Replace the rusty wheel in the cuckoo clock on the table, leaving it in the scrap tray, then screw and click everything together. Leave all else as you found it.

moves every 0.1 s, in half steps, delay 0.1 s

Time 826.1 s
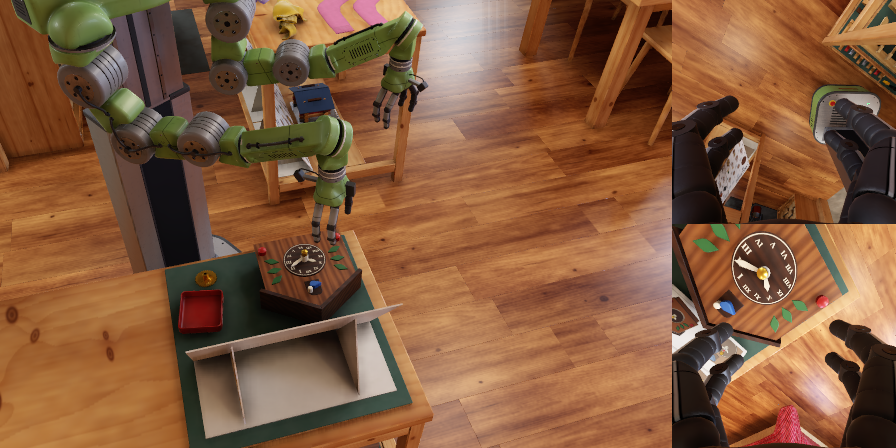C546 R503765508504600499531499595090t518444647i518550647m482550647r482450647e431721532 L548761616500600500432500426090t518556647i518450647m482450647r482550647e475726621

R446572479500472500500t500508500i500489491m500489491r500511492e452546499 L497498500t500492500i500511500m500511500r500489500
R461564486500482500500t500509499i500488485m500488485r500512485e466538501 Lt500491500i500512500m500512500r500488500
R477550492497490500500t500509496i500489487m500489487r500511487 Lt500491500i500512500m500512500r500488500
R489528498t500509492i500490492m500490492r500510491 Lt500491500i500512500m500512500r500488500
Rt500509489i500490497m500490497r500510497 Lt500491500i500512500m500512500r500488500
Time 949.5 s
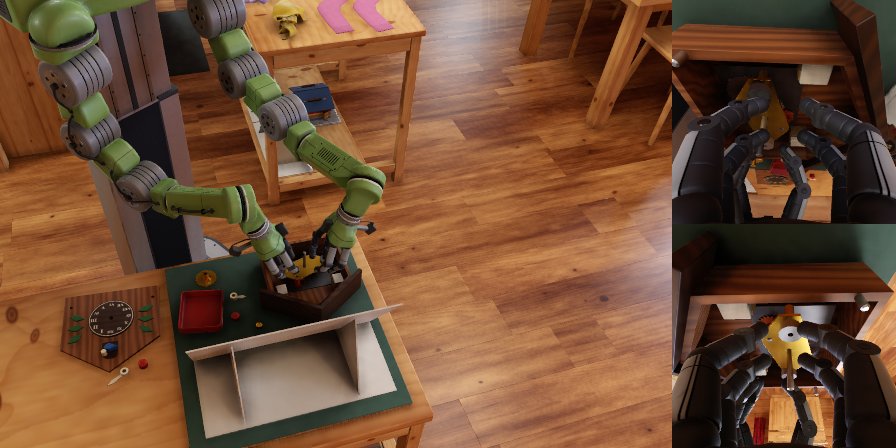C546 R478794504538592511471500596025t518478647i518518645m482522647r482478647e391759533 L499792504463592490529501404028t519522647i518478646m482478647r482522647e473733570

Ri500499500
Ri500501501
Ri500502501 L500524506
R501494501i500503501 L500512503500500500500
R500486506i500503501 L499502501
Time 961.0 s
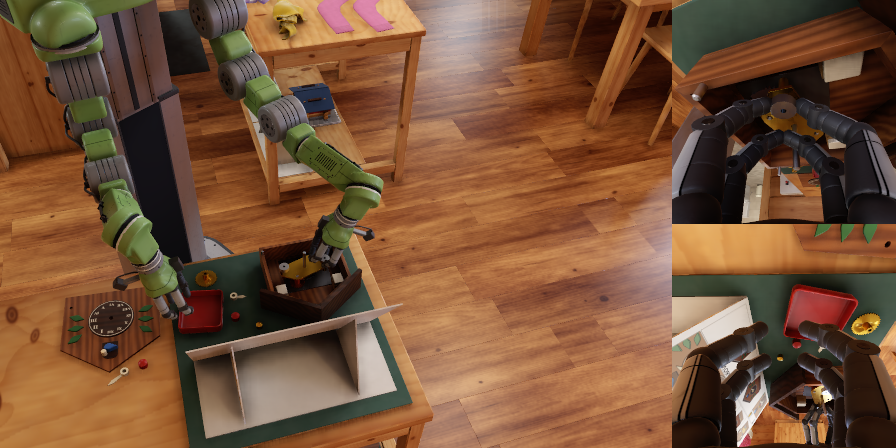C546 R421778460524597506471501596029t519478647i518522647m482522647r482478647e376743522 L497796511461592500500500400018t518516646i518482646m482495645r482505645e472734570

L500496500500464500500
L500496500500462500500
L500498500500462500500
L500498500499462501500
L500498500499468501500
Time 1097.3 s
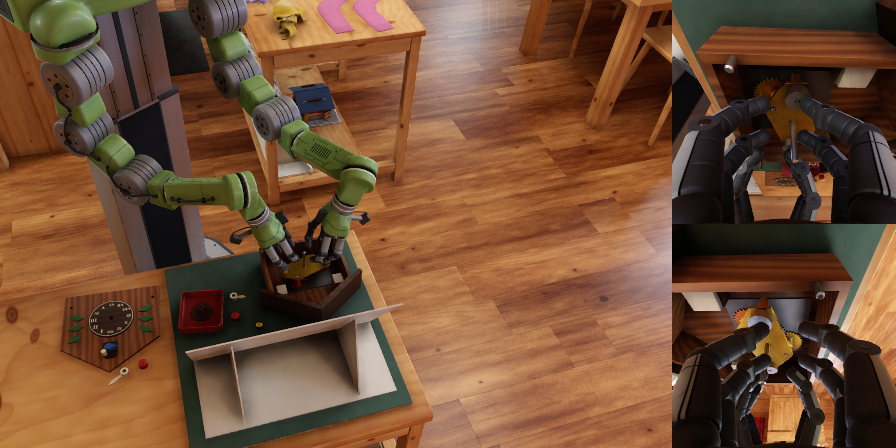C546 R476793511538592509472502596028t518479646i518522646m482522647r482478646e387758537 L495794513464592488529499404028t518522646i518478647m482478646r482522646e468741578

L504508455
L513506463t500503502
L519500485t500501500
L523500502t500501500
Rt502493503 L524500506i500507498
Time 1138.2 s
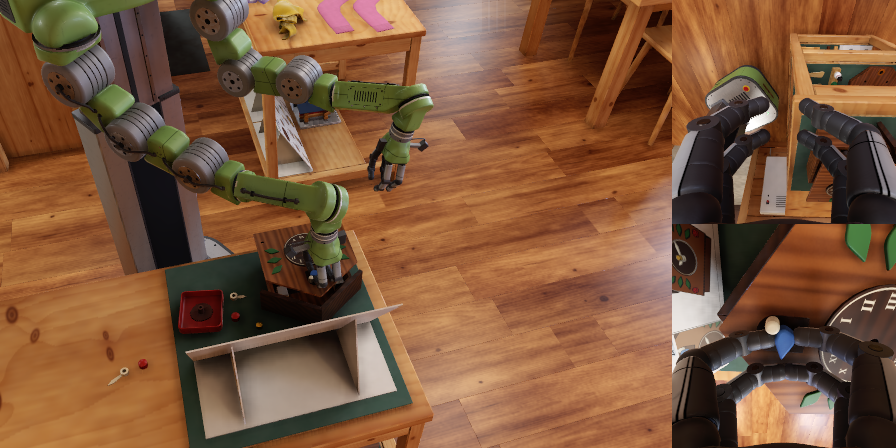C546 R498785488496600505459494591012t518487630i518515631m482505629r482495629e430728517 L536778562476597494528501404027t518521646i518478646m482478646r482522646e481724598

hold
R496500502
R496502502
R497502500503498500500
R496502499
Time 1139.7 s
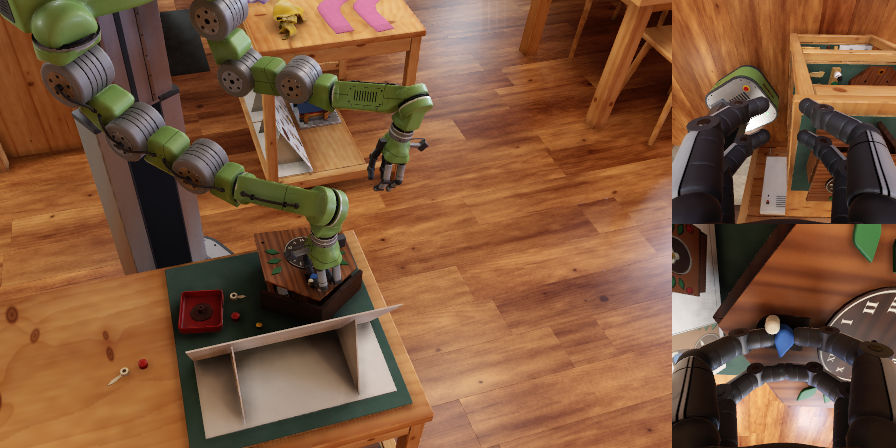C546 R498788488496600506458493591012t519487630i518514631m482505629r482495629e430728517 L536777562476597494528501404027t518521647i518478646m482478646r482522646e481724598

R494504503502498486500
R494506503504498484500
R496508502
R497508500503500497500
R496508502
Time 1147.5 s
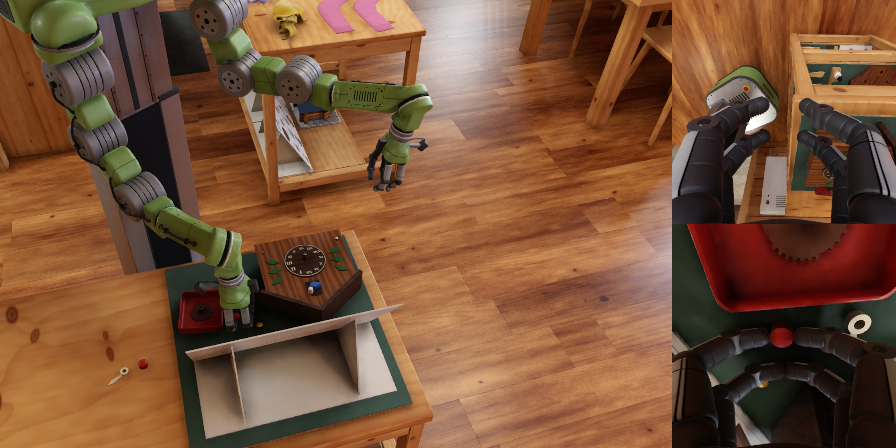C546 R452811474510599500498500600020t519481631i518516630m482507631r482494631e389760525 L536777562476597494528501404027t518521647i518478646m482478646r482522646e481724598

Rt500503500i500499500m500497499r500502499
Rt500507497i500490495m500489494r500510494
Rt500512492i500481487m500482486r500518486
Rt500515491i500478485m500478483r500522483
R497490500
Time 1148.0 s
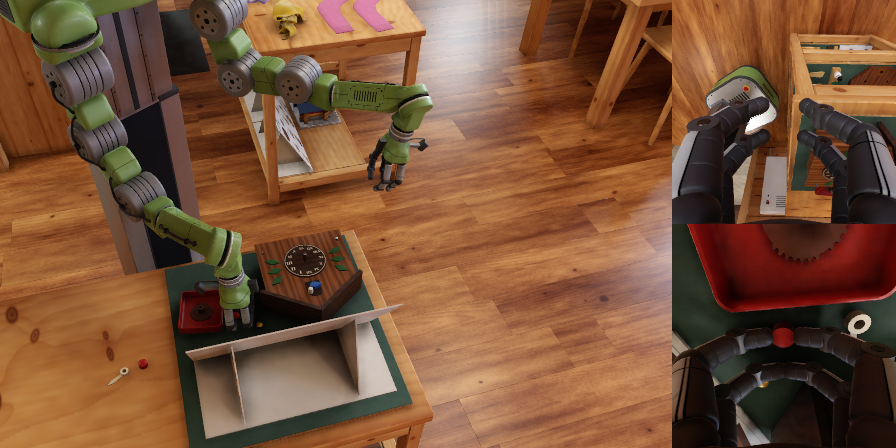C546 R452811474510599500498500600014t519485630i518515630m482505630r482495630e389760525 L536777562476597494528501404027t518521647i518478646m482478646r482522646e481724598

R497476500t499515492i500478487r500522485
R500450503
R503420503
R510400510500502500500
R522396518
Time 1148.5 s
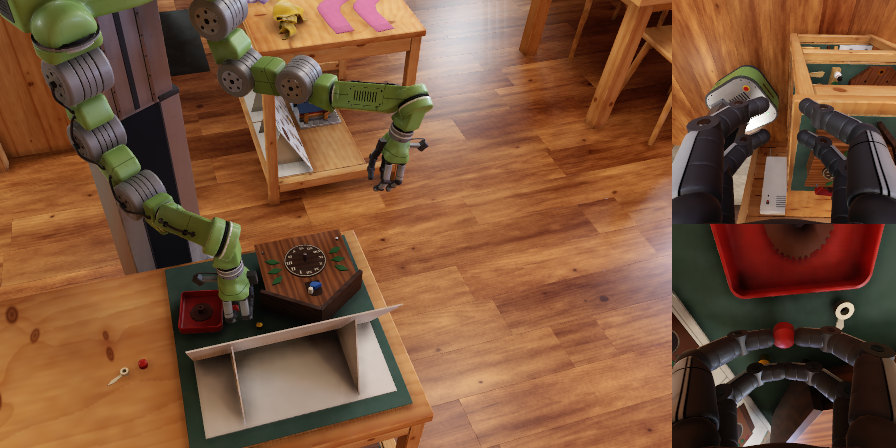C546 R453801475510599500498500600014t518486630i518515630m482505630r482495630e390758525 L536777562476597494528501404027t518521647i518478646m482478646r482522646e481724598

R539410531501504501500i500477485
R559434548501508501500
R574460559501510501500e548468507
R583482567500510500500e550478511
R584494568500510500500e551486515
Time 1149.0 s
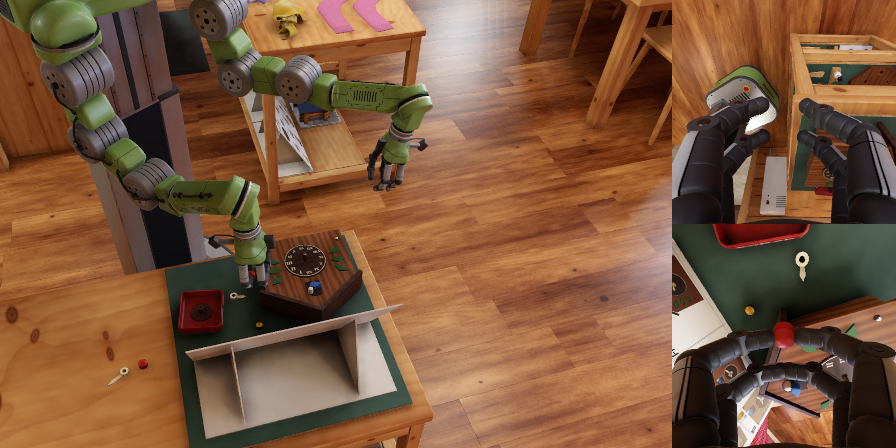C546 R467781486510600499504500600014t518486630i518515630m482505630r482495630e402747525 L536777562476597494528501404027t518521646i518478646m482478646r482522646e481723598

R583498570501510499500
R584496568500510497500
R584498568500510497500
R584498568500510497500
R584498568501510499500
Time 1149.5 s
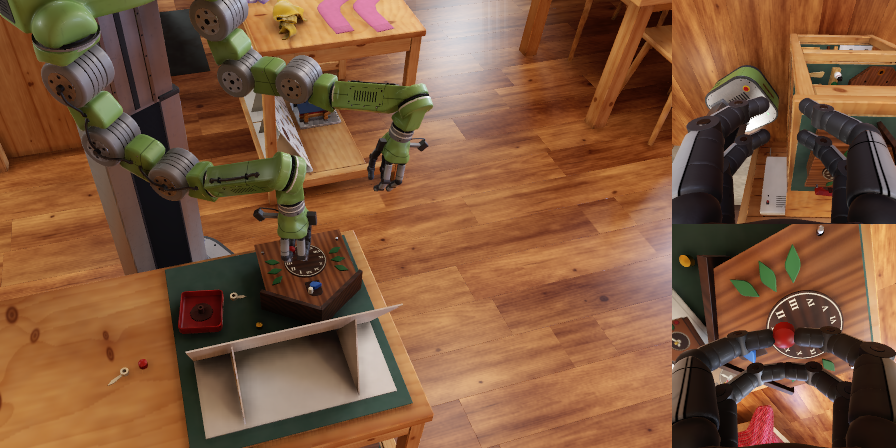C546 R487781502509600498512500599014t518486630i518515630m482505630r482495630e413744529 L536777562476597494528501404027t518521647i518478646m482478646r482522646e481724598

R583500567500510497500
R581502565500510497500
R573512560500508497500
R558524549500506497500
R536534531500504497500
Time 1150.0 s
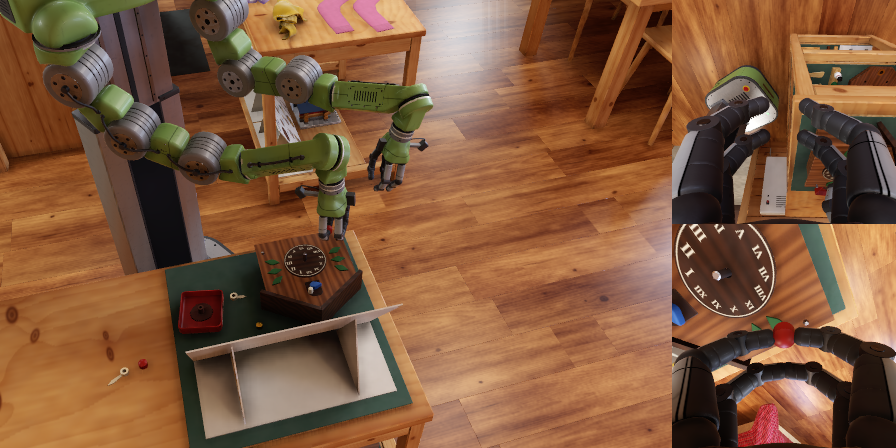C546 R510783521508600497521501598014t518486630i518515630m482505630r482495630e431736537 L536778562476597494528501404027t518521647i518478646m482478646r482522646e481724598

R516532515
R503524503
hold
R496502499i499477485
Ri499477485
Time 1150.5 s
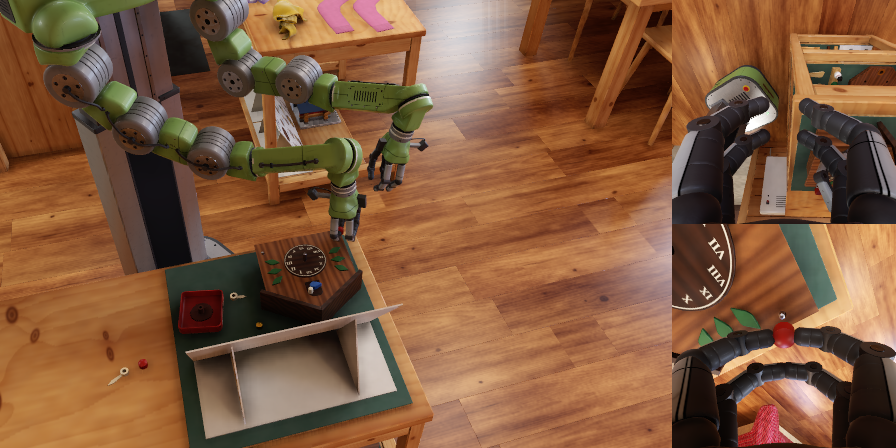C546 R514789524509600497523501597014t518486630i518515630m482505630r482495630e432736538 L536777562476597494528501404027t518521647i518478646m482478646r482522646e481724598

Ri499477485
Ri499477485
Ri498477485
Ri498477485
Ri498477484
Ri498477484
R496498499i498477484
Ri498477484
Ri498477484
Ri498477484
R496498502500502500500t501513492i498477484
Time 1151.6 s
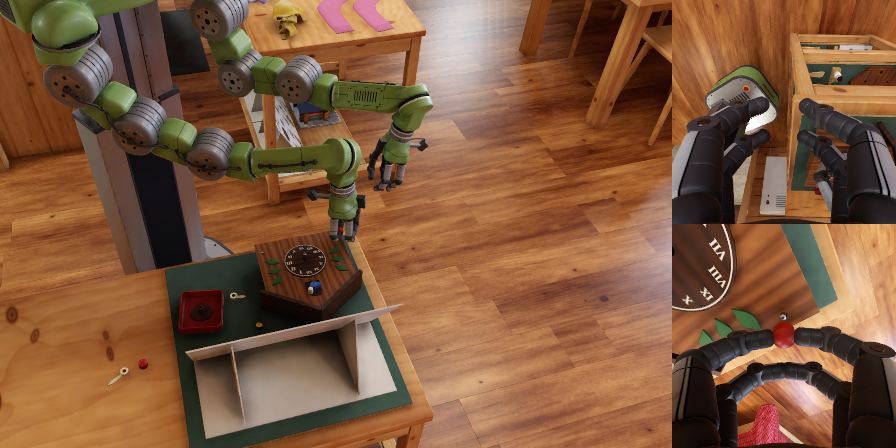C546 R514789524509600497522500597014t518486630i518515630m482505630r482495630e432737538 L536778562476597494528501404027t518521646i518478646m482478646r482522646e481724598

R493500502i498477484
R489502500i498477484
R486504500501502499500i498477484
R489506500i498477484
R494508500i498477485
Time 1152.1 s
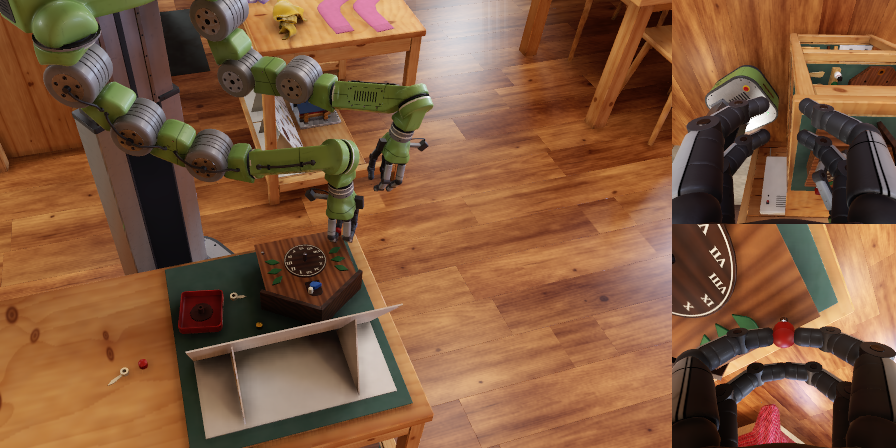C546 R512790525510599498524500597014t519486630i518515630m482505630r482495630e430739538 L536778562476597494528501404027t518521646i518478646m482478646r482522646e481724598

R497510500i498477485
R497506500i498477484
R497504500i498477484
R497504500i498477484
R497504500i498477485
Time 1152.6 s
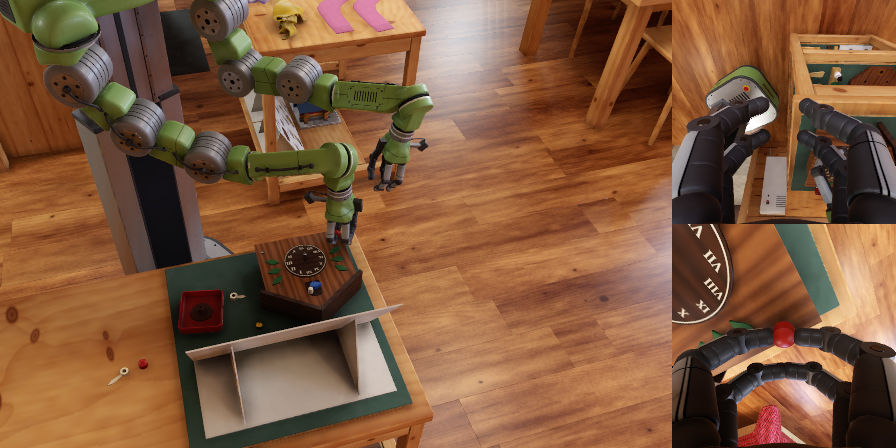C546 R512792525510600498524500597014t519486630i518515630m482505630r482495630e430739538 L536778562476597494528501404027t518521647i518478646m482478646r482522646e481724598

R497502500i498477485
R497502500i498477485
R497504500i498477484
R494506500i498477484
R494506500i498477484
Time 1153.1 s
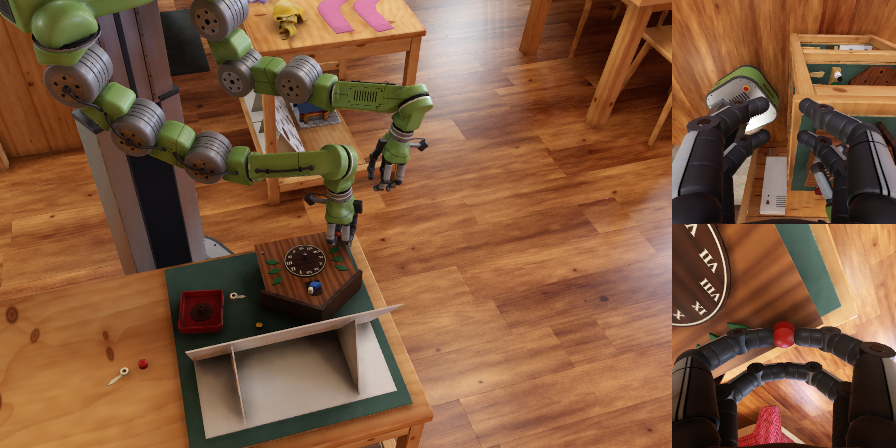C546 R512794524510600498524500597014t519486630i518515630m482505630r482495630e430740538 L536778562476597494528501404027t518521647i518478646m482478646r482522646e481724598

Ri498477485
Ri498477485
Ri498477485
R496500502i498477485
Rt500515491i498475482m500476481r500524481
R496502502t500519488i498470477m500471475r500528476
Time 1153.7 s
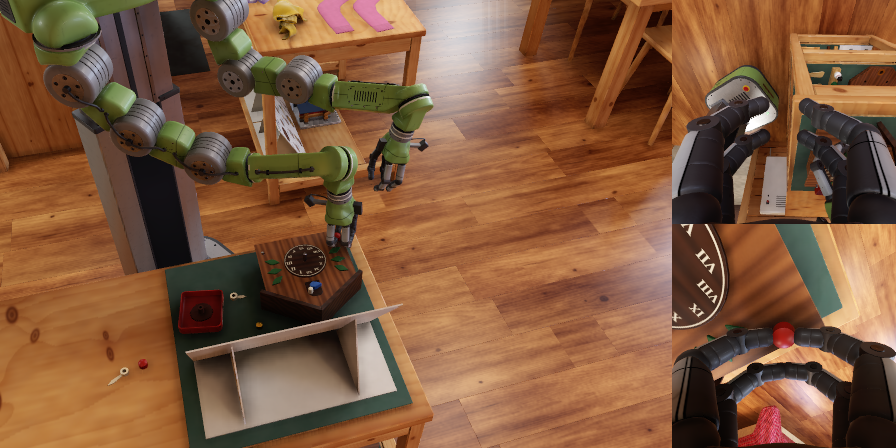C546 R512794524510600498524500597014t519486630i518515630m482505630r482495630e430740538 L536778562476597494528501404027t518521646i518478646m482478646r482522646e481724598

R496506502t499520487i498469476m500471474r500529474
R494510500i498469476
R494508500i498469476
R496512499t501520487i498469476
R496516499i498469476
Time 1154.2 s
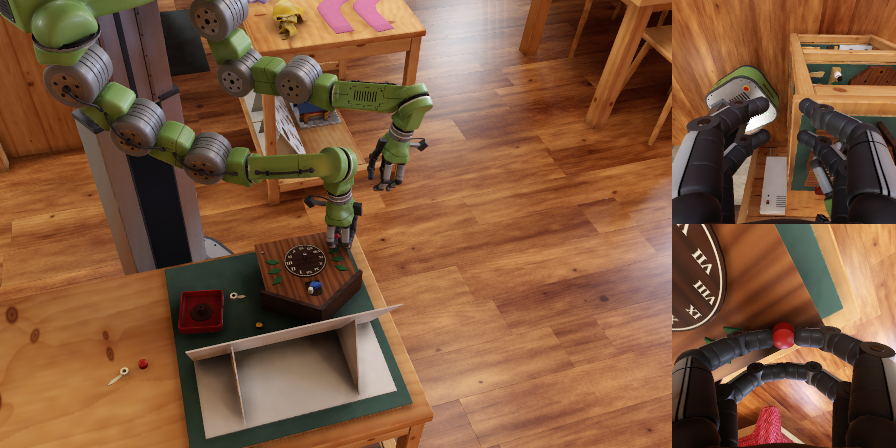C546 R512795525510599498524500597014t517486630i518515630m482505630r482495630e430740538 L536777562476597494528501404027t518521646i518478646m482478646r482522646e481724598

Ri498469476
R494514500t499520488i498470478
R494506500i498470478
R494500500i498470478
R494496500t500521486i498470478
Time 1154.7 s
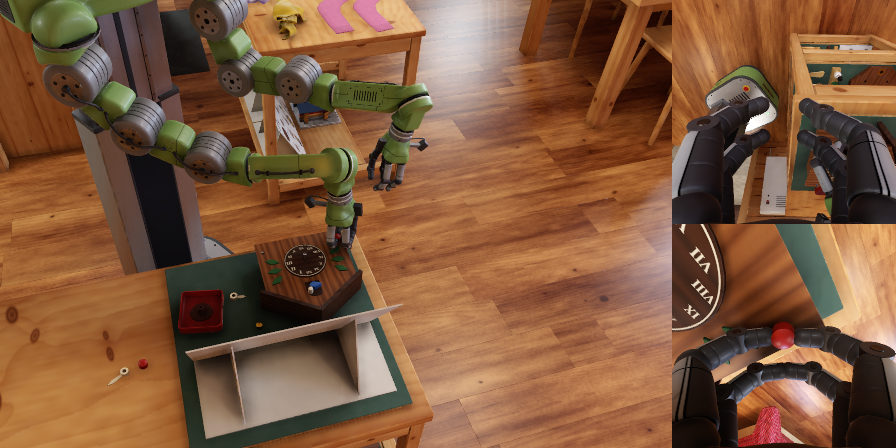C546 R512796525510600498524500597014t518485631i518514629m482505630r482495630e430740538 L536777562476597494528501404027t518521647i518478646m482478646r482522646e481724598

R496494499499498499500i498470477
Ri498470477
Ri498470477
Ri498470477
Ri498470477
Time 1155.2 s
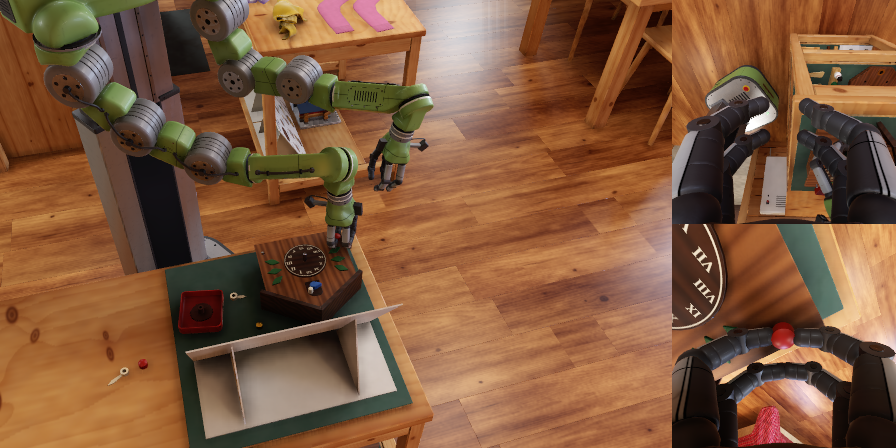C546 R512795525510599498523500597013t519486631i518515629m482505630r482495630e430740538 L536777562476597494528501404027t518521647i518478646m482478646r482522646e481724598

Rt500517489i498474483m500475480r500525480
R494498500t500507496i499489495m500489494r500511494
Rt500499500i500499500m500499500r500501500
Ri500501500m500501500r500499500
Rt500499499m500501499r500499499
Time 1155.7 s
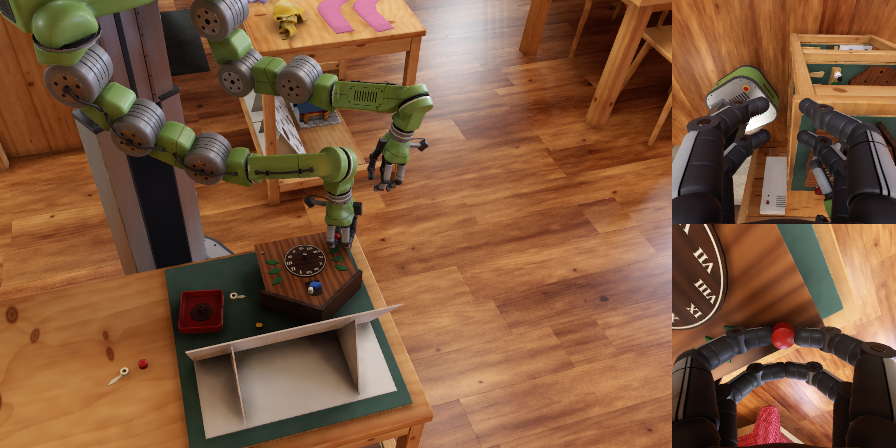C546 R512795525510599498523500597016t519484631i518516630m482506632r482494631e429740538 L536777562476597494528501404027t518521647i518478646m482478646r482522646e481724598

R497496500t500498500i500501500m500501499r500498499
R497494500t500495499i500504499m500505499r500495499
R497488500t499490499i500511500m500515500r500485500
R497480500t499492499
R497476500500502500500t500498500i500505501
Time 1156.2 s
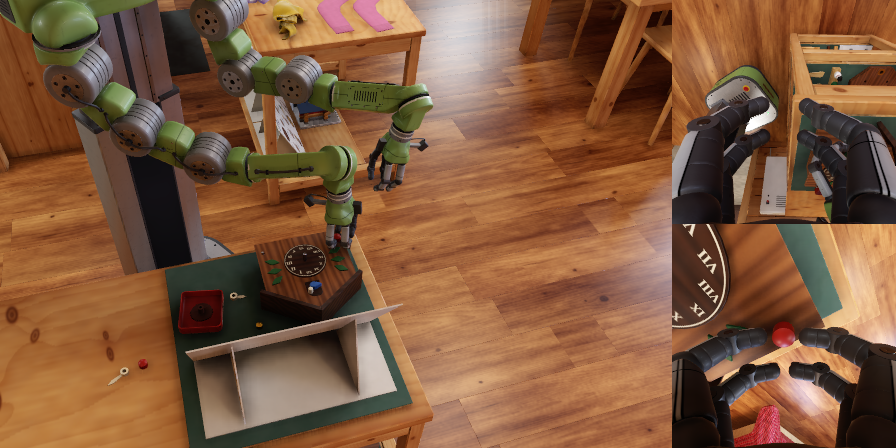C546 R512793525510599498523500597034t518475630i518525630m482518631r482482630e430740538 L536777562476597494528501404027t518521647i518478646m482478646r482522646e481724598

R497480500t500502500i500499501r500495500
R497488500i500496500
R497494500i500497500
Ri500498500
hold
R497498500t500502500i500498500m500497499r500502500
Rt500505500i500495500m500494499r500505500
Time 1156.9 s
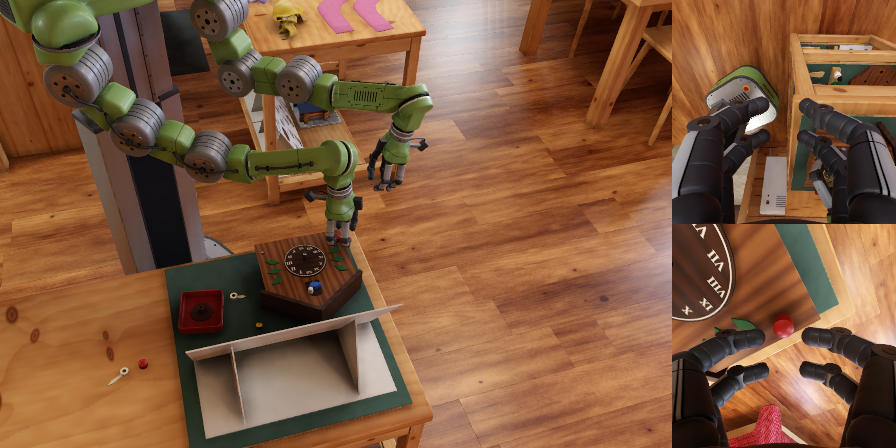C546 R512791524510599497524500597030t518477630i518523630m482522631r482477630e430739538 L536777562476597494528501404027t518521646i518478646m482478646r482522646e481724598

hold
Rt500504500i500495500m500495500r500505500
Rt500503500i500495500m500496500r500505500
Ri500495500m500496500r500505500
Rt500503500i500495500m500495500r500505500
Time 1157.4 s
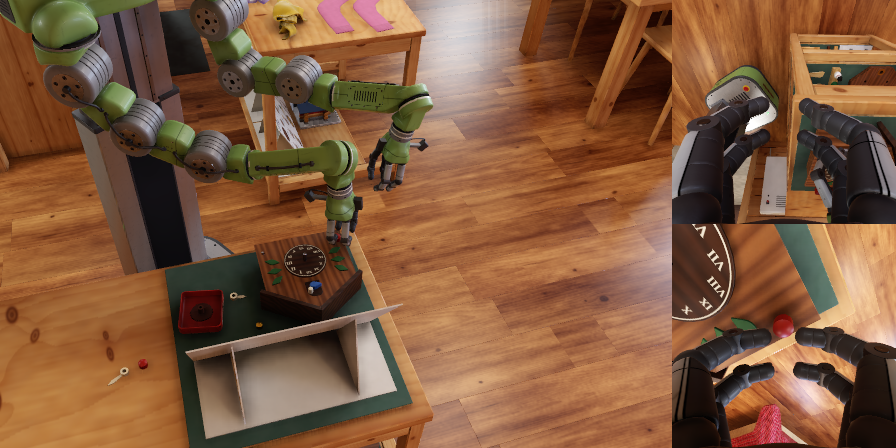C546 R512791525510599497524500597017t518483630i518516630m482515630r482484631e430739538 L536777562476597494528501404027t518521647i518478646m482478646r482522646e481724598

Rt500503500i500495500m500495500r500505500
Rt500504500i500495500m500495500r500505500
Rt500504500i500495500m500495500r500505500
Rt500504500i500495500m500495500r500505500
Rt500504500i500495500m500495500r500505500
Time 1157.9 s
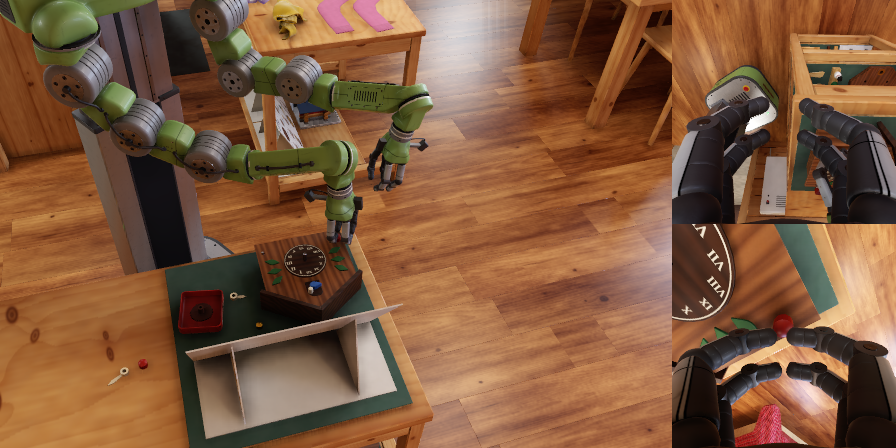C546 R512791525510599497524500597005t518488630i518509630m482508630r482491631e430739538 L536777562476597494528501404027t518521647i518478646m482478646r482522646e481724598

Rt500504500i500496500r500504500
Rt500504500
Rt500505500
Rt500501499i500497499m500496498r500504498
R497498500500498500500t500502498i500495497m500495497r500506497
Rm500494497
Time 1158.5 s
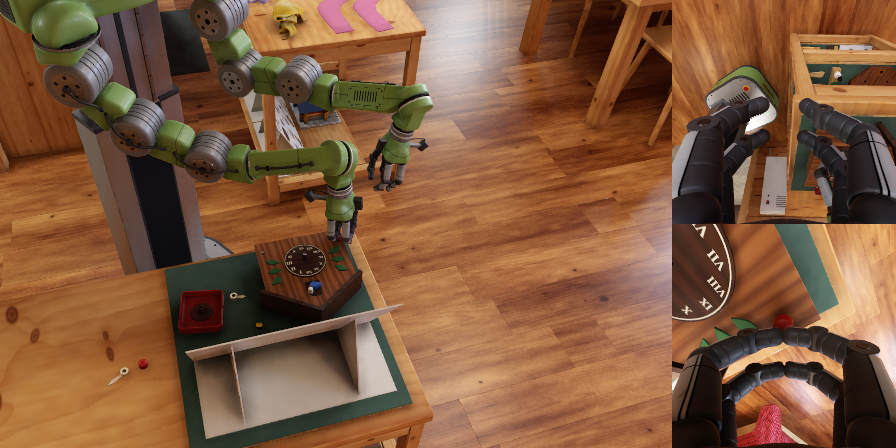C546 R512791524510599497524500597000t518493631i518506631m482506631r482494632e430739538 L536777562476597494528501404027t518521646i518478646m482478646r482522646e481724598

hold
Ri500496498
Rt500502499m500495497r500505497
Rm500496497r500504497
R497500500t500501499
R497504500
R497508500i500497498m500496498
R497508500
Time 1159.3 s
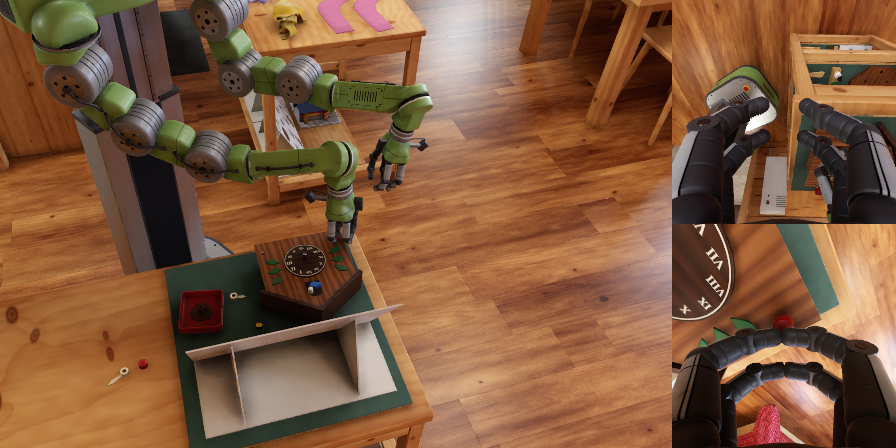C546 R512792524510599497523500597000t518492630i518505630m482506631r482494631e430739538 L536777562476597494528501404027t518521647i518478646m482478646r482522646e481724598

R497510500t500503498i500495497m500494497r500506496
R497514500t500508495i500488492m500486491r500514491
R494514500t500512492i500481487m500480485r500520485
R494512500t500512493m500480485r500521485
R496508499
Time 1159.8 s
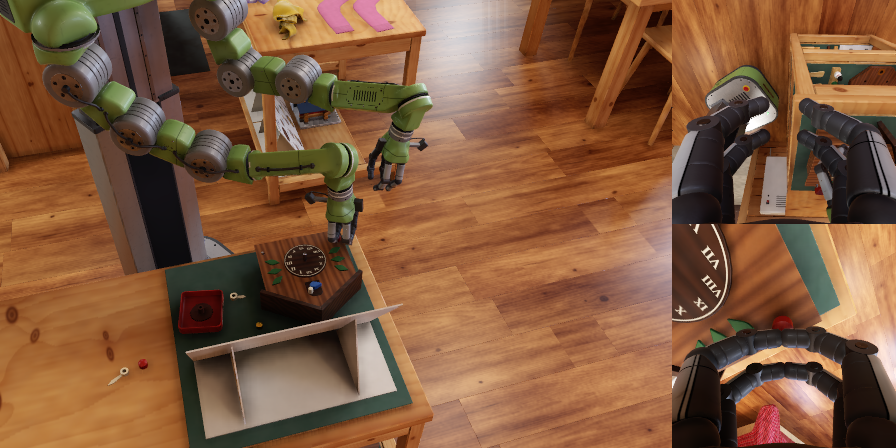C546 R512792525510599497523500597000t518493628i518504628m482506630r482494630e430739538 L536777562476597494528501404027t518521647i518478646m482478646r482522646e481724598

R494504500t500512494m500479485
R494500500
R494498500
hold
Ri500481487m500480486
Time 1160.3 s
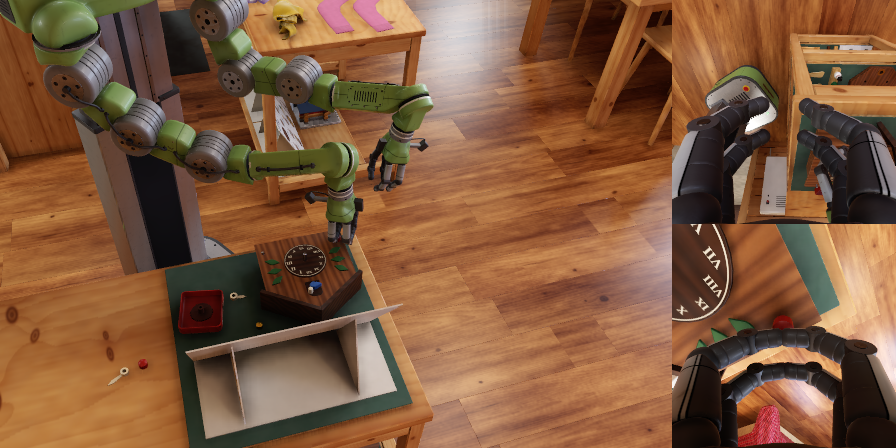C546 R512792525510600498523500597000t518494629i518504629m482505630r482495630e430739538 L536778562476597494528501404027t518521647i518478646m482478646r482522646e481724598

Rt500512492
hold
hold
R497498500
R497496500
R497500500
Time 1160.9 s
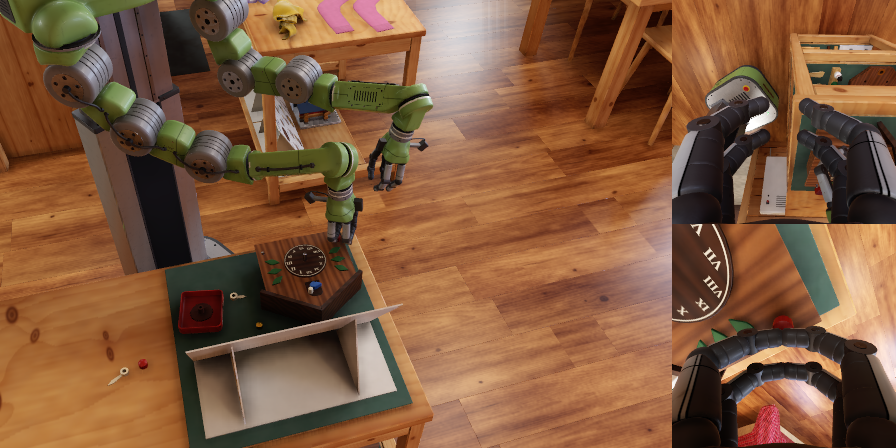C546 R512792525509600498523500597000t518494629i518504629m482505630r482495630e430739538 L536778562476597494528501404027t518521647i518478646m482478646r482522646e481724598

R496504499501502499500
R496512499
R497522500500500500500
R496524499
hold
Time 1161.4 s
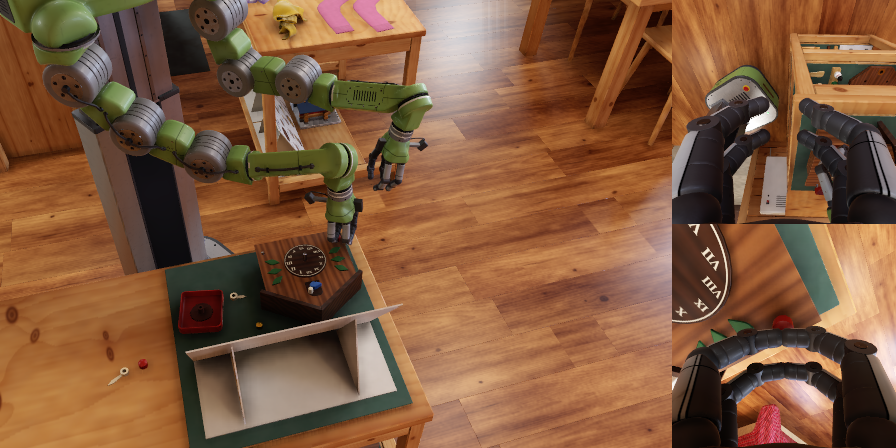C546 R512792525510599498524500597000t518494629i518504629m482505630r482495630e431738538 L536777562476597494528500404027t518521646i518478646m482478646r482522646e481724598

R496516499t500512493
R494508500
R494502500
R494498500
R494496500
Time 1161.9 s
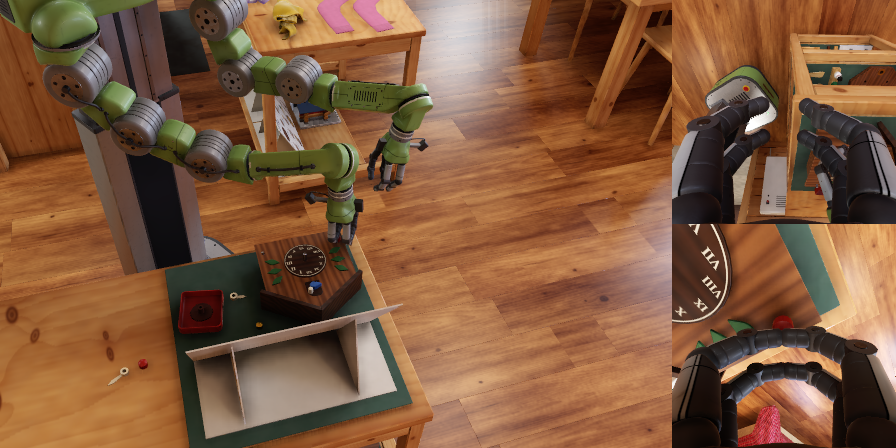C546 R512792525509600498524500597000t518494629i518504629m482505630r482495630e431738538 L536778562476597494528501404027t518521646i518478646m482478646r482522646e481724598

hold
hold
R497498500
Rr500520486
Rt500505495i500489492m500488491r500512491
R497500500t500492501i500508499m500506498r500494498
